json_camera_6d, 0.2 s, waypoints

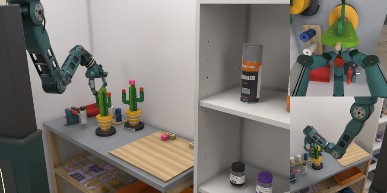R -256 -20 1790, 7 92 38, -96 17 -22, 12, tips 0 -13 152, 12 7 152, -15 8 151. Base. Camera 724, -3 -95 -30
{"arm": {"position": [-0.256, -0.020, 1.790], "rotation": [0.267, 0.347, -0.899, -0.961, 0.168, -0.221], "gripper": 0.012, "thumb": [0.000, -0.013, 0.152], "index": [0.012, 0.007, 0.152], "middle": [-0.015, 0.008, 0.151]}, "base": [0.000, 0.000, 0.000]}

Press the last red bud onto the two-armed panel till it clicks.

{"arm": {"position": [-0.256, -0.021, 1.789], "rotation": [0.267, 0.345, -0.900, -0.961, 0.166, -0.221], "gripper": 0.000, "thumb": [-0.001, 0.006, 0.140], "index": [-0.012, -0.004, 0.136], "middle": [0.011, -0.008, 0.133]}, "base": [0.000, 0.000, 0.000]}
